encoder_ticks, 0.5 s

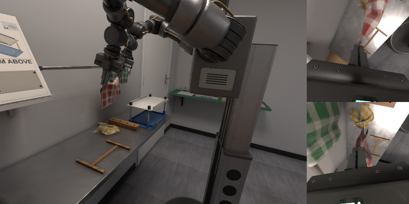R joints 117 19 -114 109 -57 3 81, 549 -88 368, 28 18 -94, -94 -15 -31, 3. L joints 116 22 -108 120 -69 -3 105, 515 128 366, 32 -8 -94, -94 -15 -31, 3. Torso joints 867. Base. Camera 151 754 487, 19 -94 -28, -97 -22 7
3381,2260,751,3293,1402,2080,2969,3,3363,2297,816,3410,1268,2015,3243,3,867,0,0,2048

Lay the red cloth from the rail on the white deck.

3381,2265,751,3296,1402,2079,2967,3,3364,2292,817,3408,1267,2017,3247,3,867,0,0,1962
